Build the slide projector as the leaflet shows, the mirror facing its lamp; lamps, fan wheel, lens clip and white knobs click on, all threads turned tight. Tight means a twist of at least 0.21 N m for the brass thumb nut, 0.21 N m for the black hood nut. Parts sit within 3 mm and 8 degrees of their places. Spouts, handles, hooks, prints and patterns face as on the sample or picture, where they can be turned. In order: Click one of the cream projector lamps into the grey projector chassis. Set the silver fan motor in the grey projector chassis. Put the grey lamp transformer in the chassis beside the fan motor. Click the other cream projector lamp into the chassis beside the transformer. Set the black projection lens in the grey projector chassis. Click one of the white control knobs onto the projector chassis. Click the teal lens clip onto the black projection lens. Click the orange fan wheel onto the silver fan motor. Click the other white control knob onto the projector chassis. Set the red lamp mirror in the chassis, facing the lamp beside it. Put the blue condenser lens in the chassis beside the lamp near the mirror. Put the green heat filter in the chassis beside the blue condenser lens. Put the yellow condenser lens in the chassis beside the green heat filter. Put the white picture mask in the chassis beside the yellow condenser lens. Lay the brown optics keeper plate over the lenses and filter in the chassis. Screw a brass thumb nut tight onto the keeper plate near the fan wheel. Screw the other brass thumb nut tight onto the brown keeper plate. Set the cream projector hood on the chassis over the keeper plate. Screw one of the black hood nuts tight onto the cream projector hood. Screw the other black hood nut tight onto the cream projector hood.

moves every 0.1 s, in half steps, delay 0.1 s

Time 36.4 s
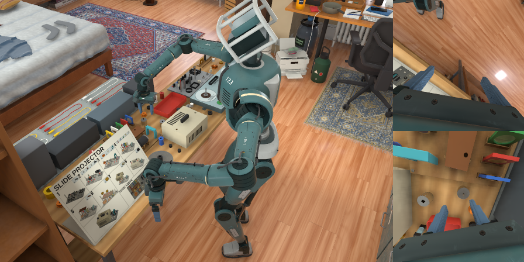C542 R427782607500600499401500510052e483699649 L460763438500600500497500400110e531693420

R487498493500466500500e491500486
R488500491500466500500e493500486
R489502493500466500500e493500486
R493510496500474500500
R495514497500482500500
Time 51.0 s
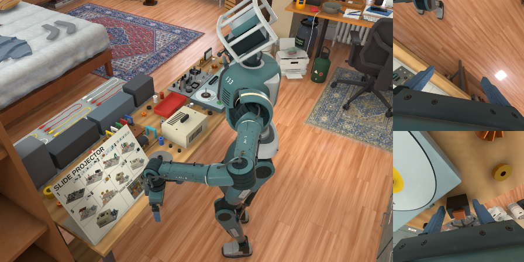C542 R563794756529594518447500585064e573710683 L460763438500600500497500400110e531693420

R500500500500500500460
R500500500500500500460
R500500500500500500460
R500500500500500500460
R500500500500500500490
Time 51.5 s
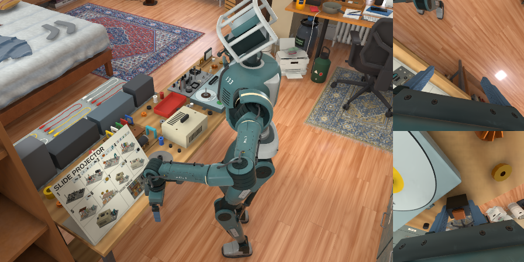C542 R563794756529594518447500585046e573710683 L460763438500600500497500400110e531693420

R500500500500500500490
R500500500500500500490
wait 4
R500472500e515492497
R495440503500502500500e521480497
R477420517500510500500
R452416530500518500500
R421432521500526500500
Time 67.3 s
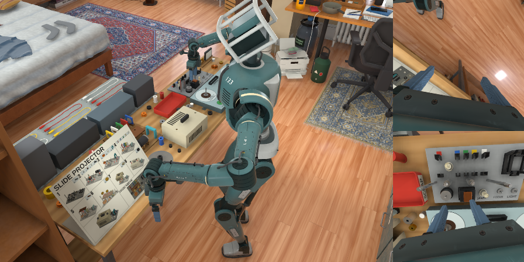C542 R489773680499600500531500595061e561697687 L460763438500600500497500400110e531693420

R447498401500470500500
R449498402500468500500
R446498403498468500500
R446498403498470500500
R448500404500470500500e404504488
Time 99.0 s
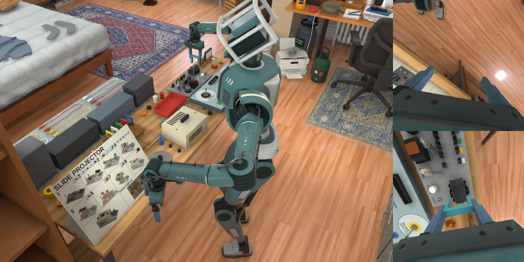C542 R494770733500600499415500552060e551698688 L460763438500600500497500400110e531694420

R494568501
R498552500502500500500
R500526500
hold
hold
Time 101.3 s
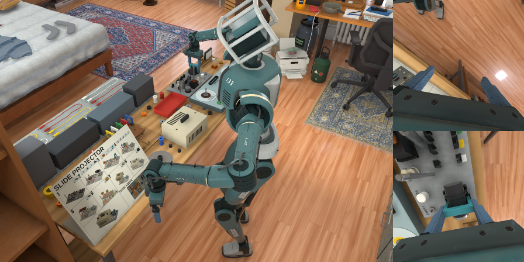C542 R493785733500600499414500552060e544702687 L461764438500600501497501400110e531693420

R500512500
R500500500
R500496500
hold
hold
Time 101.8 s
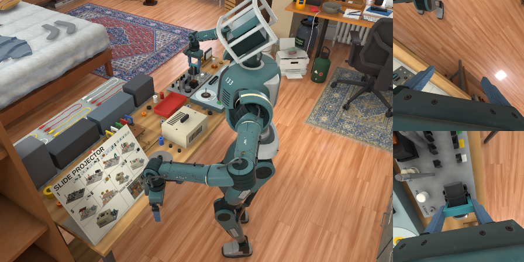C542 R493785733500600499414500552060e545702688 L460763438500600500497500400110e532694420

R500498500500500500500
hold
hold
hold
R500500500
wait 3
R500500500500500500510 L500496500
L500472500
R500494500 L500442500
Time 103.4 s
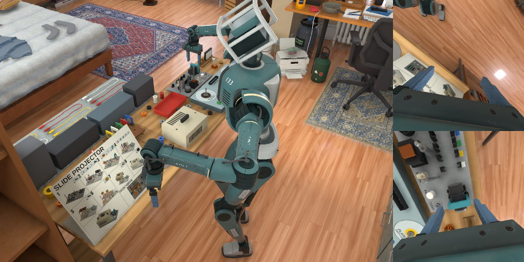C542 R490770729499600499415500553069e551698688 L460734438500600500497500400110e532691420

R442456423500508500500 L500436502
R436474415498508500500 L500466500
R434484411498510500500
R433490408500510500500
R433494408500508500500
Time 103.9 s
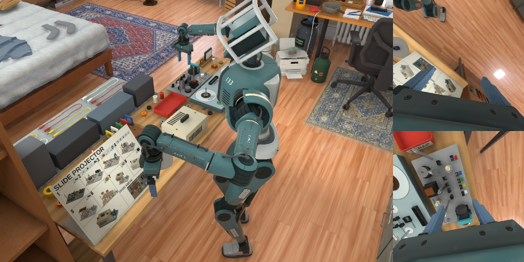C542 R474763706500600500420500559064e546698688 L460726439500600501497501400110e531689420

R434496411500508500500
R433496410500510500500
R434496411500510500500
R433496410498510501500e439506488
R434496411498510500500
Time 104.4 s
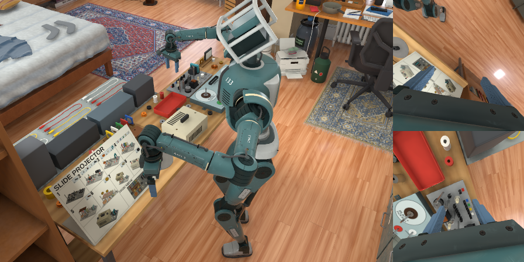C542 R458762684500600500424500565064e535701686 L460726439500600500497500400110e531689420

R434494411500508500500
R435496409500508500500
R435496409500510500500
R434496411500510500500
R433494410500508502500
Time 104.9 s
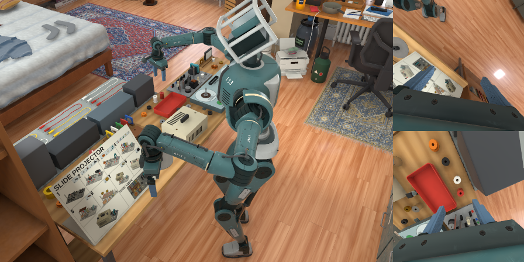C542 R439760657500600500431500572064e512704677 L460726439500600500497500400110e531689420

R433494408500508502500
R434496411500510500500
R434496413500510500500
R436496413500508500500e433492433
R449496429500506500500
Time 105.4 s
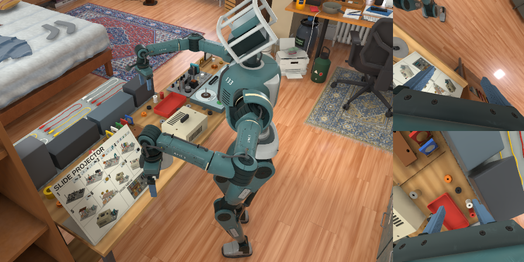C542 R422759633500600500437501578064e492704661 L460726439500600500497500400110e531689420

R463496448500506502500
R482498473
R494500492
hold
hold
hold
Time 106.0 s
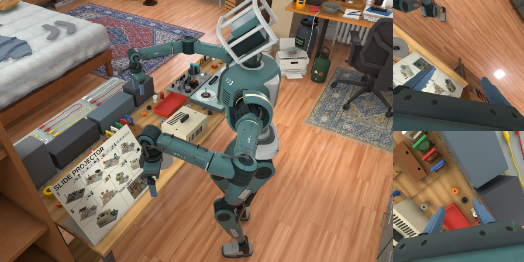C542 R417759626500600500439500580064e487704654 L460726439500600501497501400110e531689420

B500497494
B501492484
B501487472
L499498504498500500500 B501482461
B501477450
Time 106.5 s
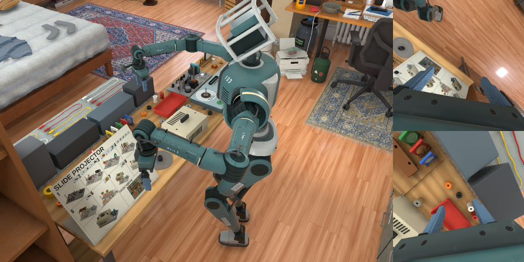C542 R423759642500600500446500584064e495704665 L452726451500600500489500401110e521689428

B501472442
B501469434
B501466428
B501464424
B500463422
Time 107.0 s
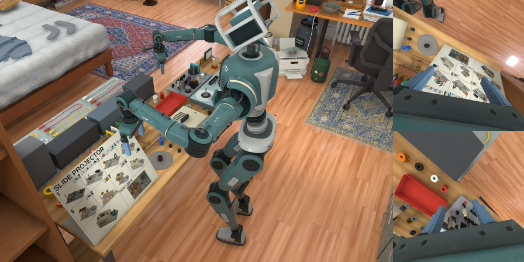C542 R451759690499600500468500595064e526704695 L431726499500600500465500406110e492689459

B500464422
B501464423
B501465424
R500500500500500498500 B501467429
B501470436
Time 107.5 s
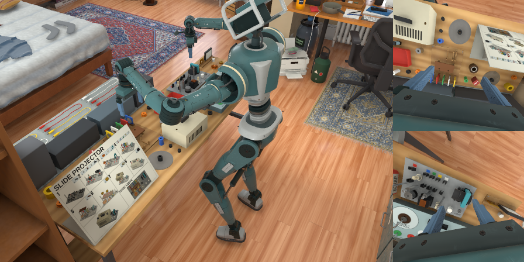C542 R495759735500600500496500600064e569704718 L423726557500600499440500420110e470689501

B501473444
B501478452
L500500500 B501483463
B500488474
B500493485
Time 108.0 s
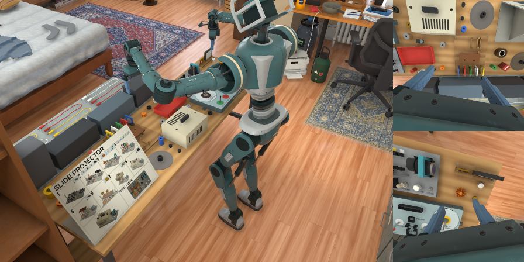C542 R526759754500600500512500599064e596704725 L426726590500600499428500431110e463689528

hold
hold
hold
R500500500
hold
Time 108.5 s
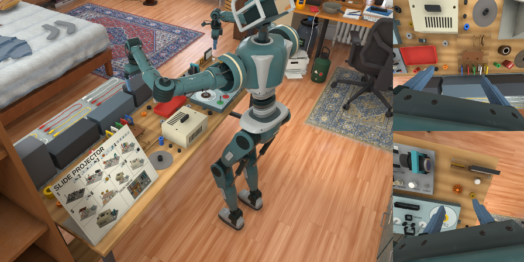C542 R528759755500600500513500599064e597704725 L426726592500600500427500432110e463689529

hold
hold
R499522498
R499548496
R499576496
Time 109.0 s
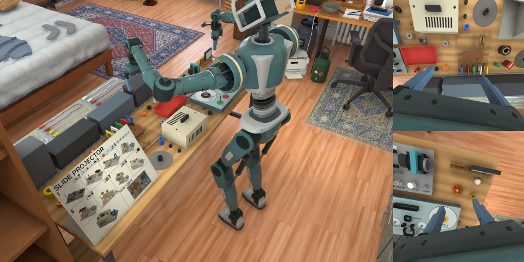C542 R528763754500600500513500599064e597706725 L426726592500600500427500432110e463689529

R499590496
R499596496500498502500
R500592500
R500574500
R500552500
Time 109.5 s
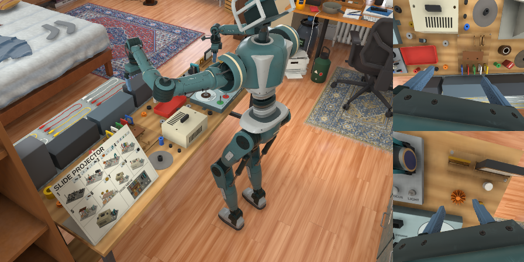C542 R528787754499600499512501599064e595716723 L426726592500600500427500432110e463689529

R500526500
hold
R500500500
hold
R500502500
R500516498
R500532498
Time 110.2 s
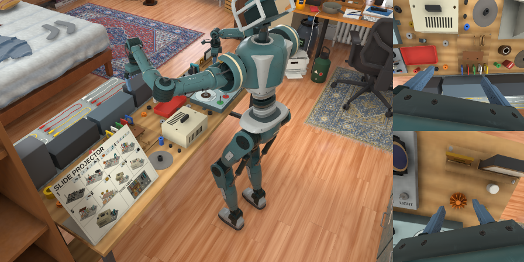C542 R528790754499600500513500599064e594718722 L426726592500600500427500432110e463689529

R500540500500500498500
R500534502
R500520500
hold
hold
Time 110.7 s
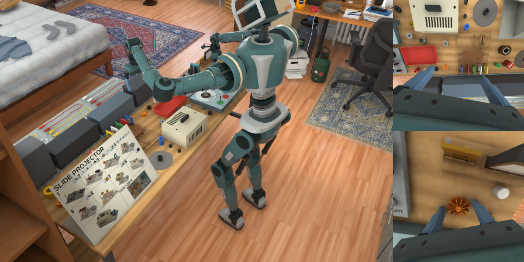C542 R528798754500600500512500599064e592722721 L426726592500600500427500432110e463689529

R500500500500502500460
R500500500500502500460
R500500500500500500460
R500500500500500500460
R500500500500500500460
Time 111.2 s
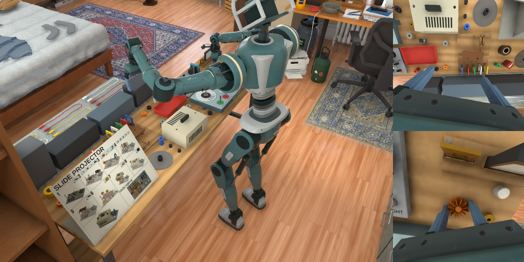C542 R528798754500600500513500599045e592722721 L426726592500600500427500432110e463689529

R500500500500500500490
R500500500500500500490
R500500500500500500490
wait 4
R500474500
R499446496
R491426477500502500500
R482426453500506500500
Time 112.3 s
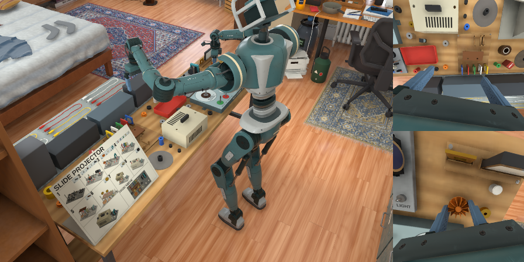C542 R528791753500600500513500599045e594719722 L426726592500600500427500432110e463689529

R471438430500510500500
R464458416498512500500
R456476406498514500500
R455486403500514500500
R452494405500514500500
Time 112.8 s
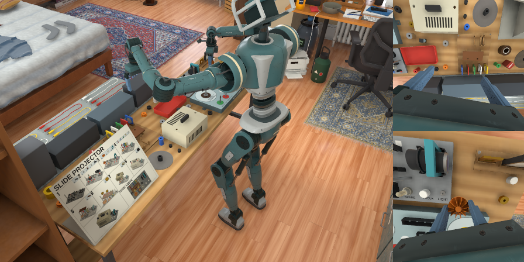C542 R518778729500600500525500597045e592714723 L426726592500600500427500432110e463689529

R450498406498514500500
R448500408498514500500
R445500409500514500500
R443500411500514500500
R440500412500514500500
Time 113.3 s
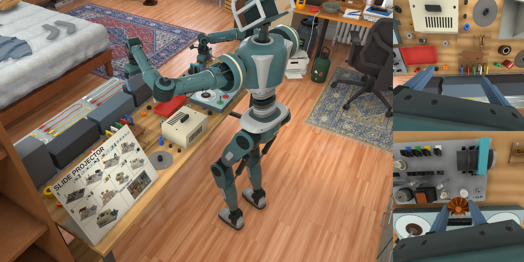C542 R504778704501600500537500593045e578716717 L426726592500600500427500432110e463689529

R437502416500514500500
R436504415500514502500
R435506417500514502500
R438510424500512500500
R450516441500510500500
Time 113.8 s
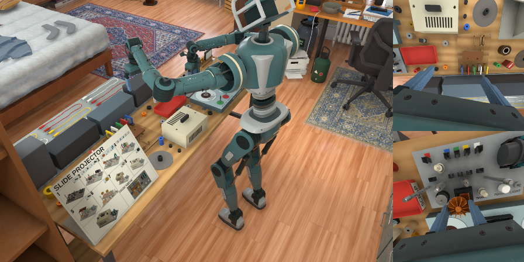C542 R488779682501600500549500587045e559718703 L426726592500600500427500432110e463689529

R466522461500508500500
R484516482
hold
hold
hold
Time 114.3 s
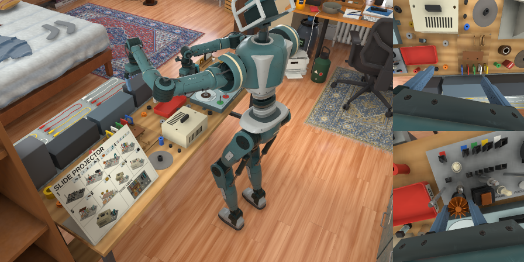C542 R483782677501600500552500586045e555720698 L426726592500600500427500432110e463689529

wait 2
R500504500
R501510502
R501514502500500502500
R500512502
R500510500
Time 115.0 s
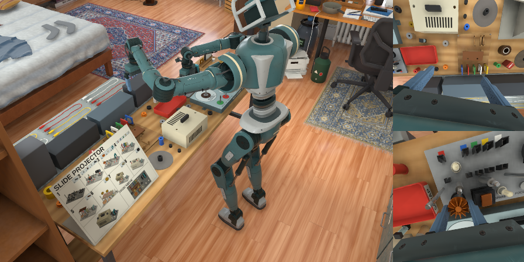C542 R483784677500600499552501586045e555721698 L426726592500600500427500432110e463689529

R500512498
R500512500
R500512500
R500512500
R500518500
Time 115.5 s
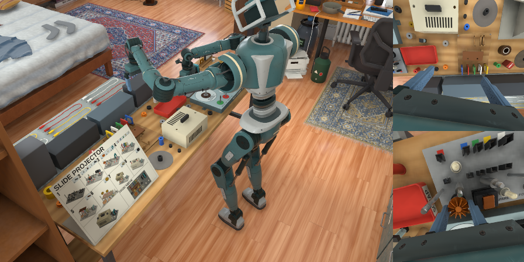C542 R483786677500600500552500586045e555722697 L426726592500600500427500432110e463689529

R500522500
R500526500
R500528500
hold
hold
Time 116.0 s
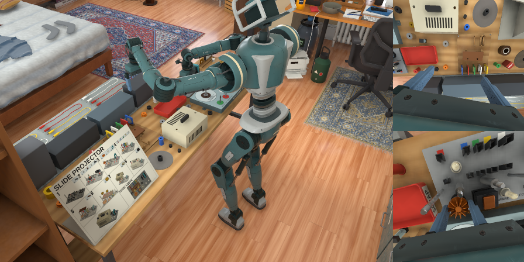C542 R483786677500600500552500586045e555722697 L427725592500600500427500432110e463689529

R500514500
R500502500500500500500
R500500500
R500498500
hold
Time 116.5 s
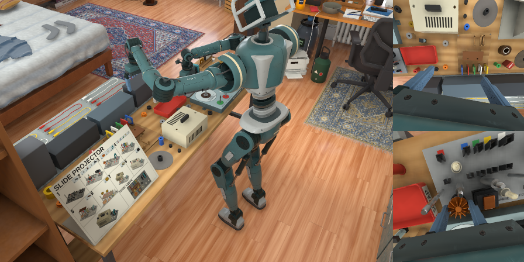C542 R483786677500600500551500586045e555722697 L426726592500600500427500432110e463689529

hold
hold
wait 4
R500498500500500500510
hold
hold
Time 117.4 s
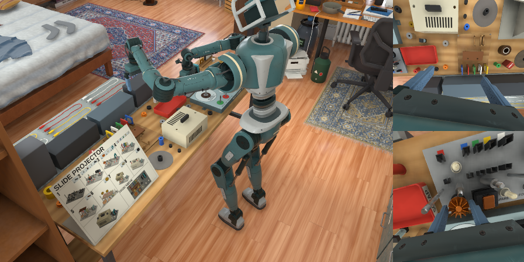C542 R483786677500600500552500586054e555721697 L426726592500600500427500432110e463689529

hold
R502486500
R500460500
R512446517501500502500
R534454549503500505500
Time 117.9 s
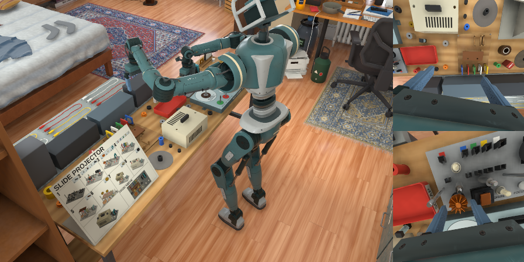C542 R484779678499600501551500586055e557718700 L426726592500600500427500432110e463689529

R554474578503500507485
R559492590504500507500
R560500594506500508500
R558504596506500508500
R554506597504500509500
